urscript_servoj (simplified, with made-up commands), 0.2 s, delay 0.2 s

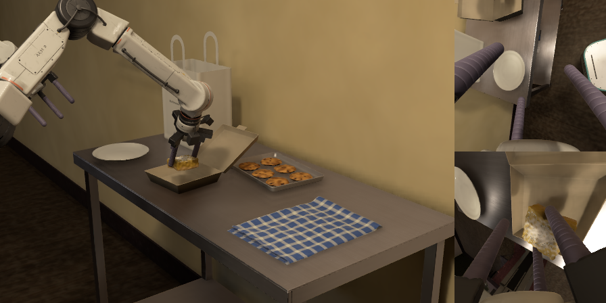R joints 132 -2 -34 95 -139 79 -124, 634 -354 87, 17 45 -87, 65 -72 -24, 72. L joints 155 42 30 130 -26 -24 126, 508 55 193, 25 -62 -74, -95 -3 -30, 116. Torso joints 746. Camera -696 -1555 688, 76 58 -31, 60 -80 -2
right: servoj([2.3105, -0.0409, -0.5991, 1.6514, -2.4190, 1.3710, -2.1697])
right: rq_move(96)
left: servoj([2.6997, 0.7267, 0.5184, 2.2692, -0.4509, -0.4225, 2.1982])
left: rq_move(0)
set_torso([0.746])

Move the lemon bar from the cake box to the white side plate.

sync()
